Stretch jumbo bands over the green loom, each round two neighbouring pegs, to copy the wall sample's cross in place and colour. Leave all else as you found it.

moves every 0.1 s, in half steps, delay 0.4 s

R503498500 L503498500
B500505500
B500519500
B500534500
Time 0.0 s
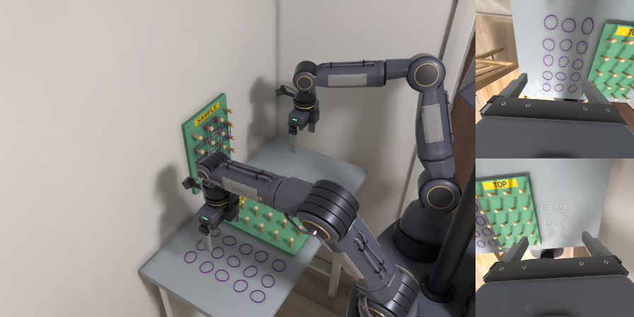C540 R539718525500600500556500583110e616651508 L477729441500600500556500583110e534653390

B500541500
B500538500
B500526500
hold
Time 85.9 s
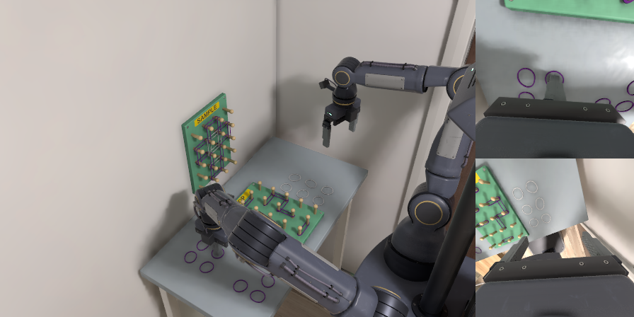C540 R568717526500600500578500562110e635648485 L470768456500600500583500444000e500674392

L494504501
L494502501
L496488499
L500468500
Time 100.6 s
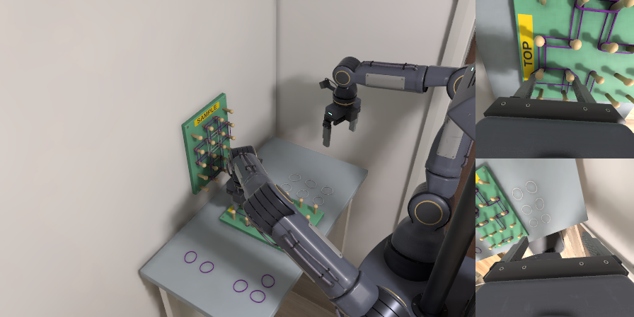C540 R568717526500600500578500562110e635648485 L492762489501600501582500443073e508678415

L494498491496500502490
L494498491497500500490
hold
L496500492499500502490
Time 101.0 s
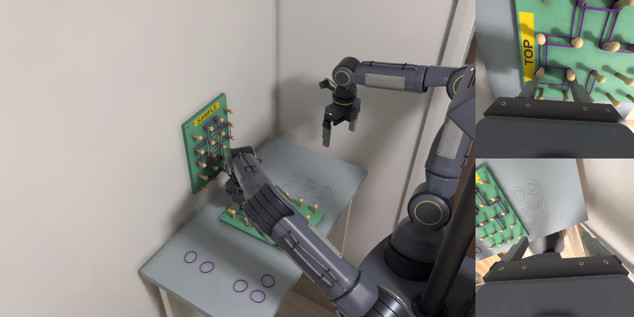C540 R568717526500600500578500562110e635648485 L492762489501600501583500444062e507678415

L496498492498500503490
L496498492499500502490
L497498493499500502490
L497500493499500502490
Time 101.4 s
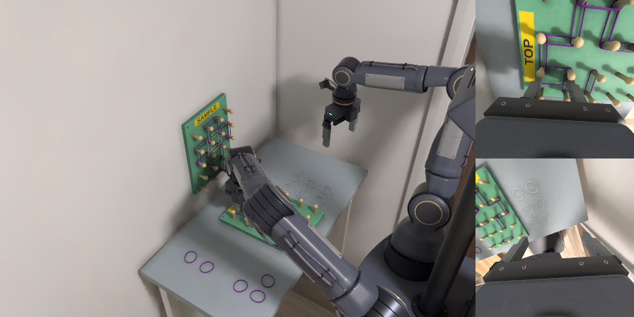C540 R568717526500600500578500562110e635648485 L492762489501600501583500444051e507679415

L497498493499500502490
hold
hold
hold
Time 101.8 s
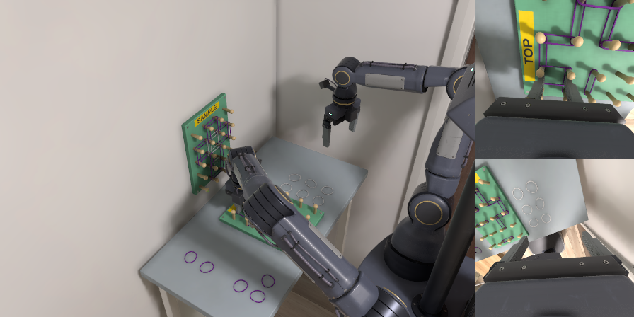C540 R568717526500600500578500562110e635648485 L492762489500600501583500444040e507678415

L496500495497498500490
L496500495497498500490
L497498493499500502490
L497498493499500502490
hold
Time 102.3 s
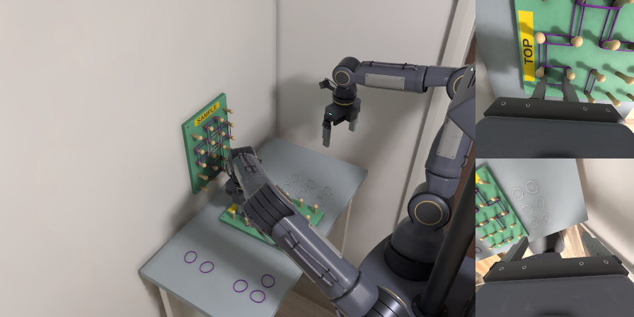C540 R568717526500600500578500562110e635648485 L492762488500600501583500444030e508678415

hold
L501498498
L505496506
L511494513
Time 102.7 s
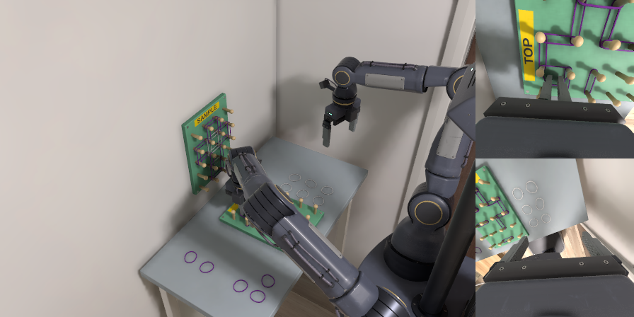C540 R568717526500600500578500562110e635648485 L492762488500600501583500444010e508678415

L514492518
L515492520
L518492523
L516478519
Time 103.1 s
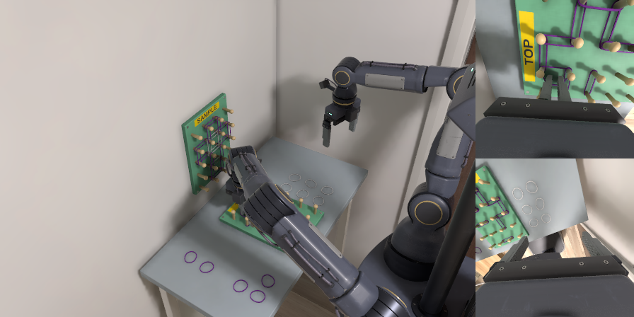C540 R568717526500600500578500562110e635648485 L492762489500600500583500444010e508678416

L509450511
L505446506
L504470501
hold
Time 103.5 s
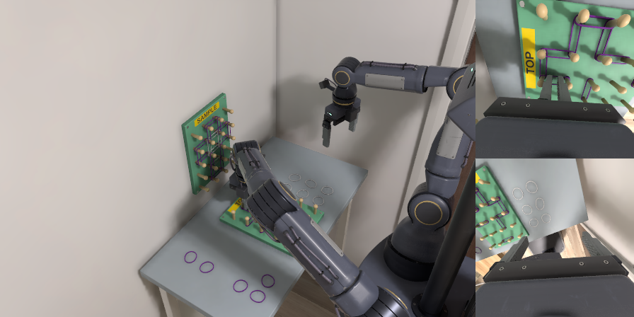C540 R568717526500600500578500562110e635648485 L495760494500600500583500444010e510680420

hold
hold
L492492484500500500490
L480484466
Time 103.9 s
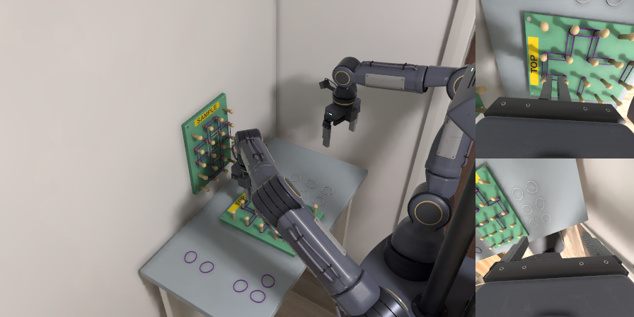C540 R568717526500600500578500562110e635648485 L497752496500600500583500444010e512677421

L461486441
L449494420
L441498407e471482423
L441498404
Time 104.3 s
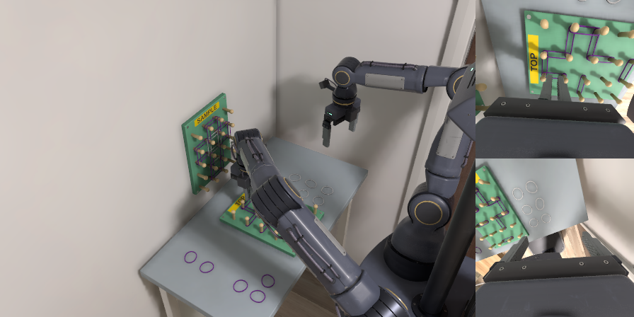C540 R568717526500600500578500562110e635648485 L495751494500600500583500444010e512677420

L440498405
L443500408
L441506407
L443514408
